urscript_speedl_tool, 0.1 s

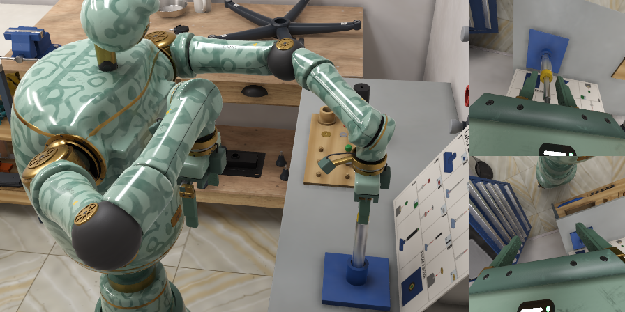R -87 739 867, 0 100 0, 28 0 96, 110. L 238 877 975, 2 100 2, 17 -2 98, 37. Base. Camera 1099, -2 60 80, 100 4 0

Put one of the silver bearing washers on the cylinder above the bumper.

speedl(in_tool([0.000, 0.000, 0.000, 0.00, 0.00, 0.00]), a=5) # right
rq_move(0) # right
speedl(in_tool([0.000, 0.004, -0.108, 0.00, 0.00, 0.00]), a=5) # left
rq_move(169) # left
set_base([0.000, 0.000, 0.00])
